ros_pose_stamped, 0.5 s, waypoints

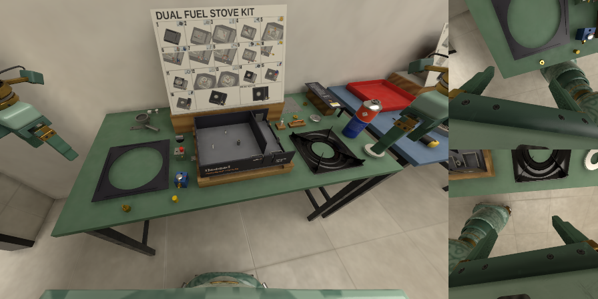R 402 -400 278, 0 1 -100, 34 -94 -1, 110. L 400 413 257, 0 0 -100, -34 -94 0, 110. Base. Head 0 50. Camera 152 0 546, 64 0 -76, 0 -100 0
right_pose: {position: {x: 0.4015, y: -0.4000, z: 0.2784}, orientation: {x: -0.985, y: -0.172, z: -0.002, w: 0.005}}
right_gripper: {position: 0.1100}
left_pose: {position: {x: 0.4004, y: 0.4126, z: 0.2567}, orientation: {x: 0.985, y: -0.172, z: -0.002, w: 0.001}}
left_gripper: {position: 0.1100}
base: {forward: 0.0000, left: 0.0000, turn_left: 0.000}
head: {pan: 0.000, tilt: 0.870}

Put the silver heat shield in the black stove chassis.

right_pose: {position: {x: 0.4015, y: -0.3997, z: 0.2784}, orientation: {x: -0.985, y: -0.172, z: -0.002, w: 0.005}}
left_pose: {position: {x: 0.4003, y: 0.4129, z: 0.2565}, orientation: {x: 0.985, y: -0.172, z: -0.002, w: 0.001}}
base: {forward: 0.0164, left: -0.0316, turn_left: 0.060}
